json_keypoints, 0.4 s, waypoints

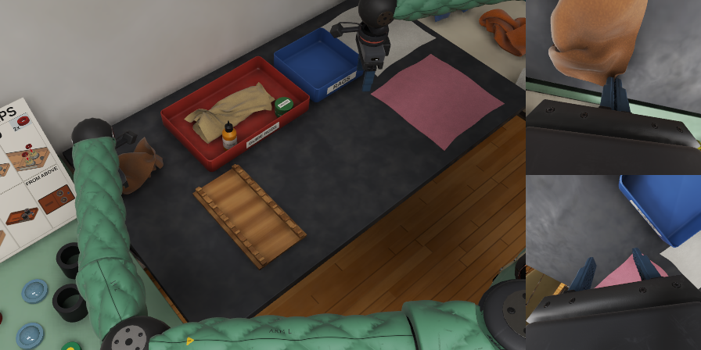R 738 -146 130, 0 1 -100, 82 -57 -1, 66. L 895 510 24, 4 0 -100, -100 0 -4, 2. Base. Camera 106 683 1091, 46 -37 -81, -62 -78 0
{"right": {"points": [737.8, -146.9, 250.2, 702.4, -121.5, 130.4, 772.7, -170.8, 130.0]}, "left": {"points": [889.9, 509.5, 144.2, 884.3, 509.5, 23.8, 906.2, 509.6, 24.8]}, "base": [0.0, 0.0, 0.000]}

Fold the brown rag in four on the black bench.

{"right": {"points": [737.7, -147.1, 250.2, 702.3, -121.7, 130.4, 772.6, -171.0, 129.9]}, "left": {"points": [891.4, 506.4, 164.4, 884.8, 506.4, 44.2, 904.8, 506.4, 44.7]}}
